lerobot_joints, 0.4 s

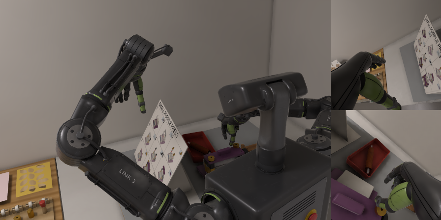R joints 85 71 -85 117 -124 73 -115, 489 -324 139, 0 1 -100, 97 -24 0, 23, tips 20 21 124, 15 74 126, 6 43 74, -10 40 66, -21 39 59. L joints 134 32 -87 91 96 -97 59, 458 119 468, 0 0 -100, -100 0 0, 96, tips 15 12 123, 21 -106 124, 4 -106 125, -13 -107 122, -28 -104 102. Torso joints 442. Base. Camera -399 550 912, 75 -48 -45, -57 -82 -8
{"right_j1.pos": 84.7, "right_j2.pos": 70.7, "right_j3.pos": -84.7, "right_j4.pos": 116.8, "right_j5.pos": -124.3, "right_j6.pos": 72.9, "right_j7.pos": -114.9, "right_grip.pos": 23, "right_thumb_x.pos": 20.4, "right_thumb_y.pos": 21.4, "right_thumb_z.pos": 124.0, "right_index_x.pos": 15.3, "right_index_y.pos": 74.4, "right_index_z.pos": 125.6, "right_middle_x.pos": 6.1, "right_middle_y.pos": 43.4, "right_middle_z.pos": 74.3, "right_ring_x.pos": -9.7, "right_ring_y.pos": 40.0, "right_ring_z.pos": 66.2, "right_little_x.pos": -21.4, "right_little_y.pos": 38.8, "right_little_z.pos": 59.4, "left_j1.pos": 133.9, "left_j2.pos": 32.4, "left_j3.pos": -86.6, "left_j4.pos": 90.8, "left_j5.pos": 96.1, "left_j6.pos": -97.1, "left_j7.pos": 59.0, "left_grip.pos": 100, "left_thumb_x.pos": 15.0, "left_thumb_y.pos": 12.0, "left_thumb_z.pos": 123.1, "left_index_x.pos": 21.1, "left_index_y.pos": -105.6, "left_index_z.pos": 124.2, "left_middle_x.pos": 4.0, "left_middle_y.pos": -106.2, "left_middle_z.pos": 125.3, "left_ring_x.pos": -12.5, "left_ring_y.pos": -106.9, "left_ring_z.pos": 121.5, "left_little_x.pos": -28.1, "left_little_y.pos": -104.4, "left_little_z.pos": 102.2, "t1.pos": 441.8, "forward.pos": 0.0, "left.pos": 0.0, "turn_left.pos": 0.0}

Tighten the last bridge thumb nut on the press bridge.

{"right_j1.pos": 85.7, "right_j2.pos": 73.2, "right_j3.pos": -83.4, "right_j4.pos": 118.9, "right_j5.pos": -122.5, "right_j6.pos": 74.1, "right_j7.pos": -116.2, "right_grip.pos": 25, "right_thumb_x.pos": 15.5, "right_thumb_y.pos": 19.6, "right_thumb_z.pos": 124.9, "right_index_x.pos": 15.2, "right_index_y.pos": 74.6, "right_index_z.pos": 125.6, "right_middle_x.pos": 6.5, "right_middle_y.pos": 43.4, "right_middle_z.pos": 74.4, "right_ring_x.pos": -9.8, "right_ring_y.pos": 40.0, "right_ring_z.pos": 66.3, "right_little_x.pos": -21.2, "right_little_y.pos": 38.8, "right_little_z.pos": 59.5, "left_j1.pos": 134.1, "left_j2.pos": 32.5, "left_j3.pos": -86.5, "left_j4.pos": 91.0, "left_j5.pos": 96.1, "left_j6.pos": -97.2, "left_j7.pos": 59.1, "left_grip.pos": 100, "left_thumb_x.pos": 15.0, "left_thumb_y.pos": 12.0, "left_thumb_z.pos": 123.1, "left_index_x.pos": 21.1, "left_index_y.pos": -105.6, "left_index_z.pos": 124.2, "left_middle_x.pos": 4.0, "left_middle_y.pos": -106.2, "left_middle_z.pos": 125.3, "left_ring_x.pos": -12.5, "left_ring_y.pos": -106.9, "left_ring_z.pos": 121.5, "left_little_x.pos": -28.1, "left_little_y.pos": -104.4, "left_little_z.pos": 102.2, "t1.pos": 441.8, "forward.pos": 0.2, "left.pos": 0.0, "turn_left.pos": 0.0}
